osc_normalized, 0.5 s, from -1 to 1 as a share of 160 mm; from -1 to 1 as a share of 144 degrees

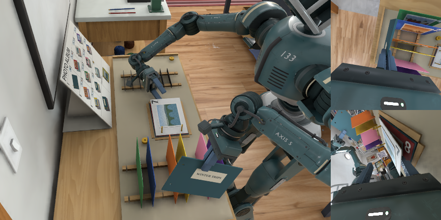R 445 -193 72, -36 89 -27, -2 -29 -96, 75. L 447 283 235, 39 9 -92, -9 -99 -14, 3. Base. Camera 698 691 884, -21 -69 -70, -97 25 5

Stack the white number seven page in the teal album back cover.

[-0.026, -0.226, 0.159, -0.005, -0.009, 0.008, 0.47, 0.000, 0.000, 0.000, 0.000, 0.000, 0.000, 0.99, 0.000, 0.000, 0.000]
